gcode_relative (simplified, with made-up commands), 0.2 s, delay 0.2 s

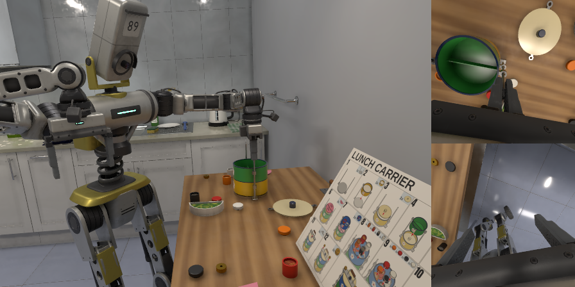R 310 -280 276, 0 0 -100, -29 -96 0, 110. L 438 274 170, 2 -1 -100, 65 -76 2, 5. Base. Camera 976 -631 481, -60 77 -24, 80 60 -6

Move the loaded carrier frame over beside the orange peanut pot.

T2 G91 G1 X0.6 Y-0.3 Z0.5 A0.0 B0.0 C0.0 S0.0
